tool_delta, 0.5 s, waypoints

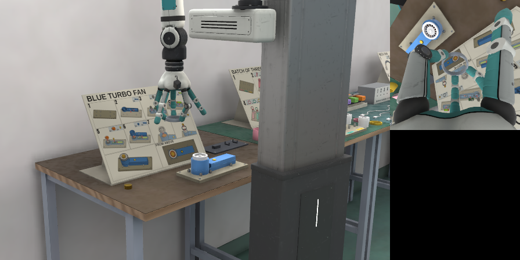R -64 325 1530, 0 100 0, -69 0 73, 52, tips 0 -34 146, 100 -32 140, 20 28 146, -20 27 147, -100 -32 140. Base. Camera 518, 0 24 97, 100 -1 0

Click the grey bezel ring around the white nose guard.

R468421581500500500485t500525488i500500500m486480489r513479489l500500500 B500500500
